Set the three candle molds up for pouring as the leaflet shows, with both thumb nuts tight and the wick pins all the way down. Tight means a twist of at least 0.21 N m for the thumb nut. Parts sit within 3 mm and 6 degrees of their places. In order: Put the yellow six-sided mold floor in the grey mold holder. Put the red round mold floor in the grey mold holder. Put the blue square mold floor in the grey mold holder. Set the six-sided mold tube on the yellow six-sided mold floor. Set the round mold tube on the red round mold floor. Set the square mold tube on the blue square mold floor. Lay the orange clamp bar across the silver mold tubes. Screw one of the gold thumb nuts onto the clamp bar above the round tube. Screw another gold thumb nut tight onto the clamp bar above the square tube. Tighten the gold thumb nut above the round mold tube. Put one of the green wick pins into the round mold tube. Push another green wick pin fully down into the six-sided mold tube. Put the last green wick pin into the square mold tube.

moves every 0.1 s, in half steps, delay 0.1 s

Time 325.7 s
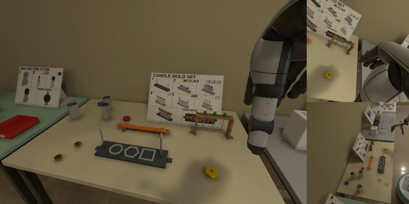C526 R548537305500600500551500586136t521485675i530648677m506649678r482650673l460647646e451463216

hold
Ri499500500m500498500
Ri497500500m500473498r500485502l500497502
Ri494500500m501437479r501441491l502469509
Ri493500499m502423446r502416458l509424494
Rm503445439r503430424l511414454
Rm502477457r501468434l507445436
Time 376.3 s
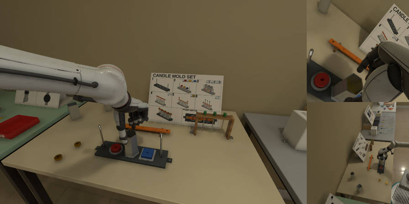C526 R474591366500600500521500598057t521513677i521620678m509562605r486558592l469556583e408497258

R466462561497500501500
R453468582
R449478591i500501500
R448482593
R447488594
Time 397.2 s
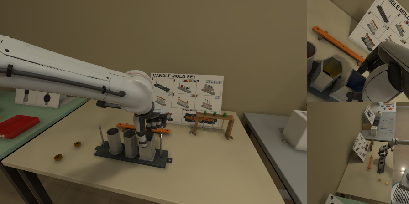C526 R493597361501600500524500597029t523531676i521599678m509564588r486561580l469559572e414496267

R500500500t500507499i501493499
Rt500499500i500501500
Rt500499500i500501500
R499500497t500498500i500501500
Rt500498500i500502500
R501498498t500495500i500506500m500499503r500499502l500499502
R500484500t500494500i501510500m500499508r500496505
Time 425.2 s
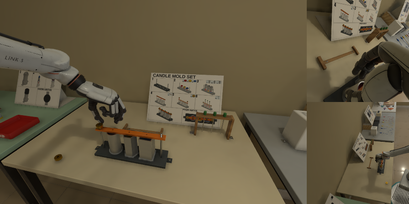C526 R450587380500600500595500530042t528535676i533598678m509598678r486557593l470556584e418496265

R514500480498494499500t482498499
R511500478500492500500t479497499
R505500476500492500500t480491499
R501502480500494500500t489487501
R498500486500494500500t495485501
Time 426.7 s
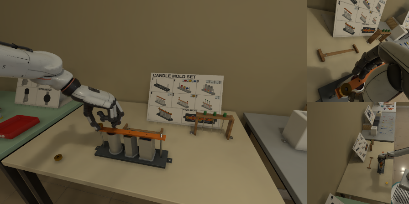C526 R448587372501600500591499541043t517534676i533598678m509598678r486557593l470556584e417497254

R487498509499498502500t511502500
R488498512500498500500t511503500
R491498513502498501500t510505500
R493498514502496501500
R496498513t505508499
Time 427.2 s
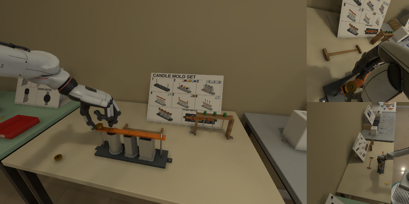C526 R445587374500600500590500544047t527530677i533598678m509598678r486557593l470556584e418497255

R497498514500498500500t502508499
R501500516500498500500t500508499
R504500515500496500500t498507499
R505498513t497507498
R507498512503498499500t496507498
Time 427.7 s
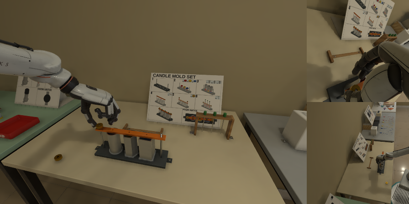C526 R444587378500600499589500546044t527532677i533598678m509598678r486557593l470556584e418496259

R512498512503496499500t495507498
R513498511t495507499
R513498509500496500500t494508499
R517498506t493508499
R519500503500496500500t492507498
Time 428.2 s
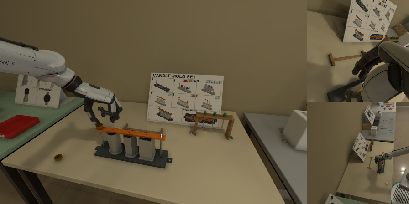C526 R446587381500600500587500548042t527535677i533598678m509598678r486557593l470556584e418496261

R518500500500496500500t490506498
R517500497501496498500t490502499
R517500493501494498500t488502499
R519500489
R516500486500494500500t486497500
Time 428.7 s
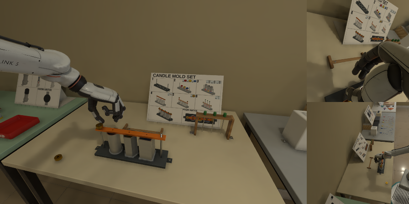C526 R450587382501600500586499551033t524543675i533598678m509598678r486557593l470556584e417496260

R512498486t488492501
R507500486498496499500t492489501
R505502485498496499500t496487502
R503502484500496500500t498485502
R501500485500496500500t501484503
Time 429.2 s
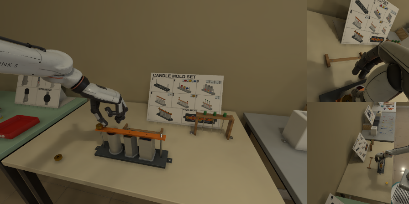C526 R452587378501600500584499554036t513540675i533598678m509598678r486557593l470556584e416496257

R498500486500496500500t504485502
R495500487500496500500t506486502
R493500488t508489502
R492500489500498500500t509492502
R494502495t510495501
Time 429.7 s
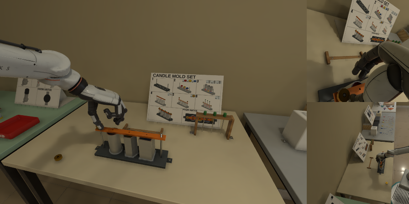C526 R451587375501600500582499557049t515527677i533598678m509598678r486557593l470556584e416497252

Rt509498501
R497500501t509501500
Rt510503500
Rt510504500
R496498500502500501500t510505500
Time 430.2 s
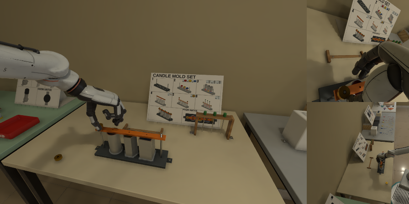C526 R451587374501600499582500558050t518527677i533598678m509598678r486557593l470556584e416497252

R489498499502498501500t511506500
R486500497t511506500
R485500499500500500500t511505500
R485498504500498500500t511505500
R486498506t511506499
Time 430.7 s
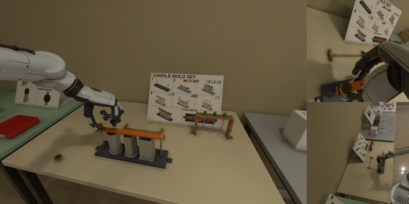C526 R448587373501600500580499560047t521530677i533598678m509598678r486557593l470556584e416498250

R487498509502498501500t510507499
R488500510t507509499
R490498511500498500500
R492498512t502511498
R496498513500498500500t501510498
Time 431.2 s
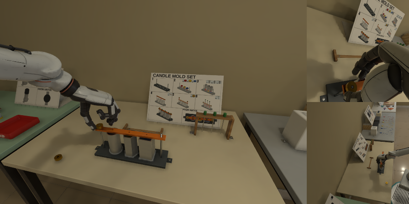C526 R444587375501600500578499562046t528531677i533598678m509598678r486557593l470556584e417498251

R497500514t499510498
R499498515502496501500t497510498
R501498516t496510498
R504498515500496500500t496510498
R506498514t495510498
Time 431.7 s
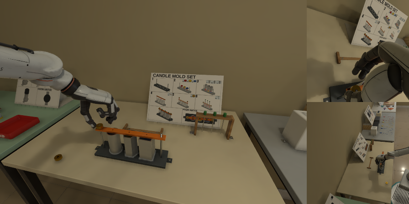C526 R443588379501600499577500564044t526533677i533598678m509598678r486557593l470556584e417497254

R509498513500496500500t495510498
R512498512t494510498
R513498509502496501500t493509498
R516498508t492508498
R518498504501496498500t490506499
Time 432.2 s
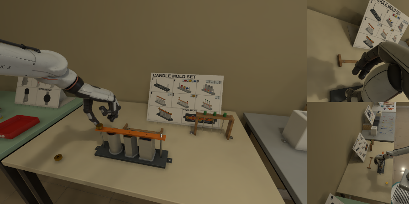C526 R444587382500600500575500566037t526539676i533598678m509598678r486557593l470556584e417496257

R517500502t490502499
R519500498501496498500t489501499
R518500495500494500500t488499500
R517500493500494500500t487495500
R514498489t489491501
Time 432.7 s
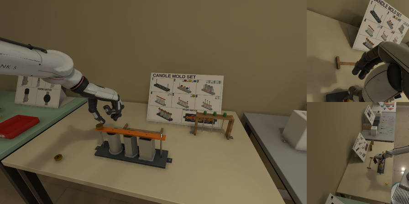C526 R448587383500600500573500568032t519545674i533598678m509598678r486557593l470556584e416496257

R512500488500496500500t493488501
R511502487500496500500t496486502
R507500486498496499500t497485502
R505500485498496499500t499483503
R503500486500496500500t501482503
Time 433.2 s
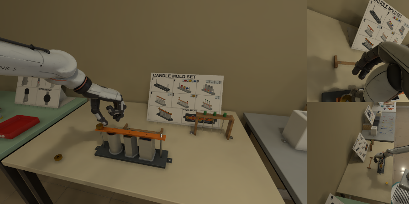C526 R451587380501600500571500571037t513540675i533598678m509598678r486557593l470556584e415497255

R499500484t504483503
R496502485500498500500t507485502
R494502486500496500500t508487502
R493502488t510491501
R495500488500498500500t510495501
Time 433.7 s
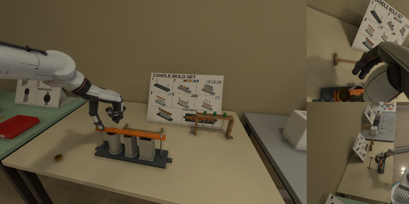C526 R450587377501600500568499573052t516524677i533598678m509598678r486557593l470556584e415498250

R504500487t510500500
R514498485t508503500
R512498488t505506500
Rt500508499
Rt496508499
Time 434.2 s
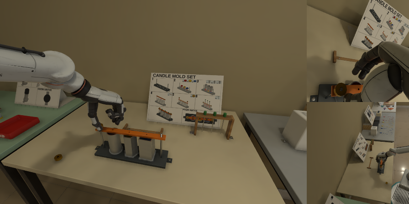C526 R452587374501600500567499574048t526528677i533598678m509598678r486557593l470556584e413498248

Rt495506499
R500496500t497499500i500505500m500506500
R500478500t499495500i500507500m500507500
R496458498
R481450493
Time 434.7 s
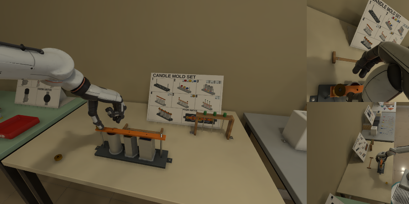C526 R451583374501600500568499574054t521529677i534604678m509604678r486557593l470556584e413499247

R461452488
R435468482
R416488477499500502500
R408508475
R408520475
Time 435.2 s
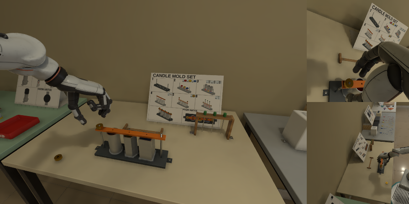C526 R433577369501600501568498573056t521528677i534605678m509605678r486557593l470556584e420501238

R409532476
R413540477
R416548477
R420554477
R426562479
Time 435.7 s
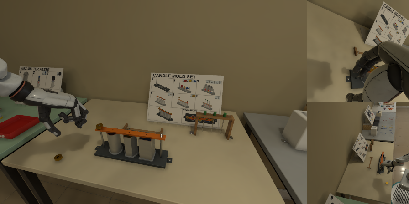C526 R409587363502600501568498573056t521528677i534605678m509605678r486557593l470556584e430501242

R431572482
R443578485
R457580488
R475570492
R489552495
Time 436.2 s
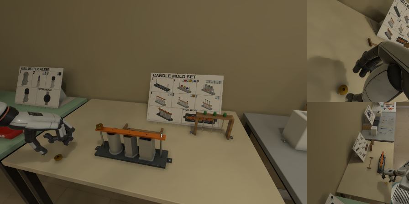C526 R395607360502600500568499574056t521528677i534605678m509605678r486557594l470556584e428497255

R497528496
R501510498
hold
hold
hold
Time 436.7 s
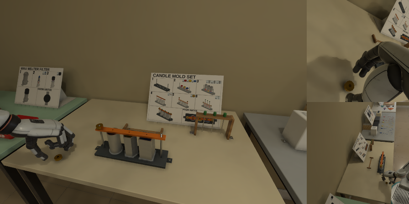C526 R395611359500600500568500574056t521528677i534605678m509605678r486557594l470556584e427497256

hold
R500516500t500507500i500496500m500495500
R500534500
R503536499i500496500
R503526499t500504500i500496500m500496500
R503516499t500504500m500496500
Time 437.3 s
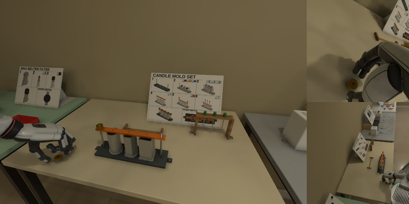C526 R395618359500600500568500574045t522534677i533601678m509600678r486557594l470556584e424496260

R500508500i500496500m500496500
Rt500504500i500496500m500496500
R503504499t500504500m500496500
Rt500505500i500496500m500496500
Rt501506499i500496500m500496500
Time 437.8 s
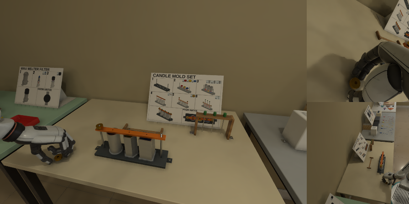C526 R395619359500600500567500574035t521537677i533595678m509593678r486557594l470556584e424496261

Rt500506499m500496500
Rt500506499i500496500m500496500
Rt500504500i500496500m500496500
Rt500504500m500495500
Rt500505500i500496500m501500500
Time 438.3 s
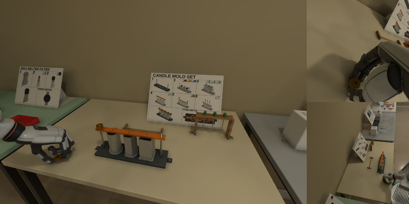C526 R395619359500600500568501574025t521541677i533589678m509588678r486557594l470556584e424496261

Rt500501500i500496500m500501500
R503500499i500499501
R505482504501502498500t501506498i500499499m500496499r500500499
R508456511501504498500t501511497i499497498m500494498r500501496l500501497
R517428520500506500500t501513497i499495498m500493498r500500496l501500496
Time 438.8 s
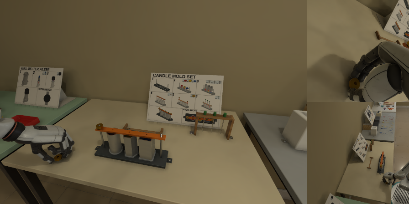C526 R395616360500600500568500573023t521543677i534587678m509587678r486557593l470556584e425496259

R531414524500510500500r500500496l501501496
R544414524500512500500t500512497r500500496l501501496
R558416522500510500500m500493497r500501496
R570424516498510499500r500501496l500501497
R581430513501512498500r500501496l500501497
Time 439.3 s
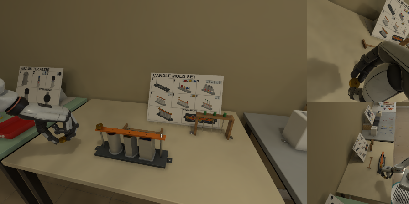C526 R406594366499600500575501567021t522544676i534587678m509587678r486558586l470557578e426498250

R588440507501514498500
R594448504501514498500r500501496l500501497
R596458500500512496500
R599464497500512496500r499501497l500501497
R600470496502512496500
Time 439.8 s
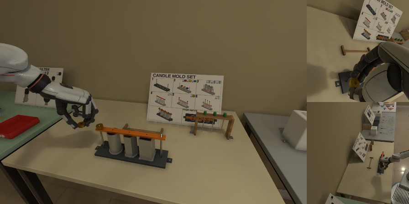C526 R431580367499600499582501557021t522544676i534587678m509587678r486559581l469559574e420500243

R604472493502512496500r499502499
R605480491499512497500
R605484491499512497500
R607488490502512496500
R607492486502514496500
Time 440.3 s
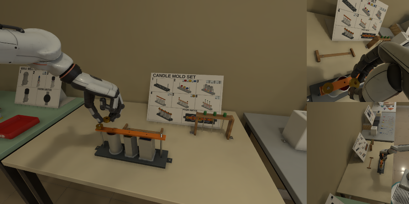C526 R459574365498600499588502548021t522544676i534587678m509586678r485560580l469559572e412499245

R605496485500514496500
R607502486500512496500
R605506487500512496500
R604512484500512496500
R602520483500512496500
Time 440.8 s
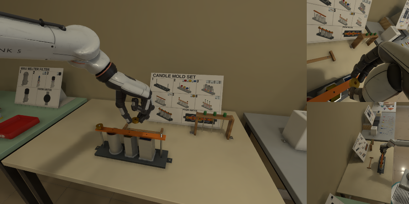C526 R488574362498600499593502538021t522544676i534587678m509587678r485560580l469559572e410497257

R593528483502512496500
R569534487500510496500
R542536492500508496500
R520524496
hold
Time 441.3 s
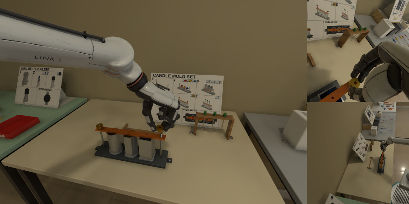C526 R507582358499600499595501530021t522544676i534587678m509587678r485560580l469559572e414496265

hold
hold
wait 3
R500498500
Rt499511497r500501499
hold
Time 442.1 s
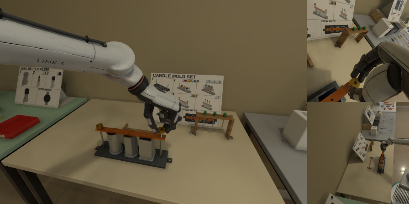C526 R507582358500600499595500530021t522544676i534587678m509586678r485560580l469559572e414496265

hold
R499502497
R499504497
hold
R501502498t499507498i500497499m499495498
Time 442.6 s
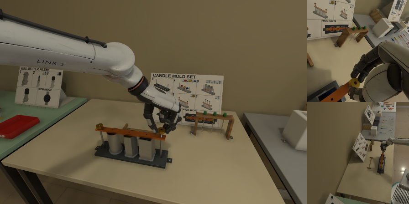C526 R507583358500600499595500530021t522544676i534587678m509586678r486561579l469559572e414496265

R501504498
R498506499
R498504499i499497499
R500504500
hold
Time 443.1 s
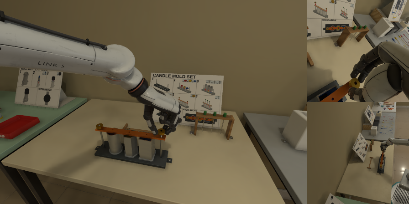C526 R507584358500600499595500530022t521543676i534586678m509586678r486561579l469559572e414496265

hold
hold
R499504497
R499510497
R501510498
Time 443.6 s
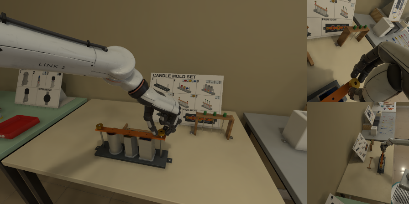C526 R507586358500600499595500530022t521543676i534586678m508586678r486561579l469559572e414496265

R500504500500504500500
R498502499500528500500
R499500497500556500500m500496499
R500500500500570500500t500509498
R500500500498572499500t500510498i499496499
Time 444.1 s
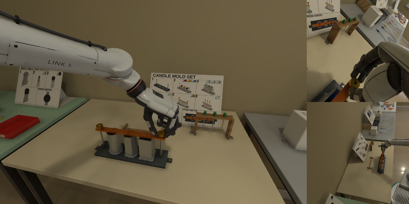C526 R507587358500600501600500494022t521543676i534586678m509586678r486561579l469559572e419496271

R498500499497572501500t500511497m500495498
R498502499499568502500t500512497i499495499m500494498
R500502500499542502500
hold
hold
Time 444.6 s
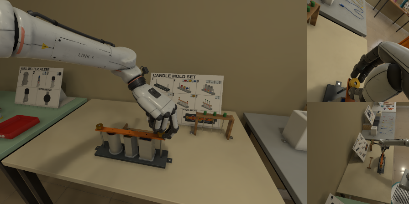C526 R507587358501600500587499450021t520544676i533586678m509586678r486561579l469559572e425497283

hold
R511498492t501506499i500498499m500497499
R522496486t499500500i500499500m500499500
R523496494500496500500t500501499i500502500m500502500
R520498501498494499500t500504499i500504501m500504501
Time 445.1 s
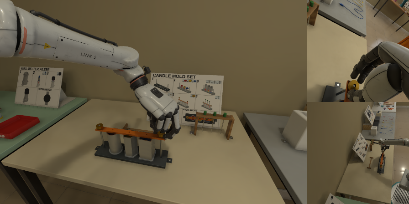C526 R509586357500600500588500452029t518534678i533585677m509585677r486561579l469559572e426497283

R516500503498492499500t501506498i500504500m500504500
R515500505501492498500i500504500m500504500
R516500503501492498500t503503498i500509500m500510500r500498505l501498505
R517500502500492500500t504504498i500509500l500498505
R518498500500492500500t504506498r500498510l501497508
